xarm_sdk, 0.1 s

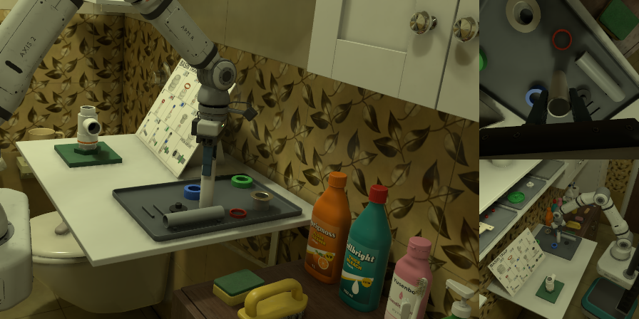R 564 145 106, 0 0 -100, -51 -86 0, 31. Base. Camera 159 -966 525, 38 87 -31, 93 -37 9
arm.set_servo_cartesian([564.4, 144.8, 105.9, 179.8, 0.1, -30.9])
arm.set_gripper_position(242)
base.move(0.0, 0.0, 0.0)

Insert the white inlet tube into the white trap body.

arm.set_servo_cartesian([564.0, 144.9, 107.3, 179.8, 0.1, -30.9])
arm.set_gripper_position(155)
base.move(0.1, 0.0, 0.0)
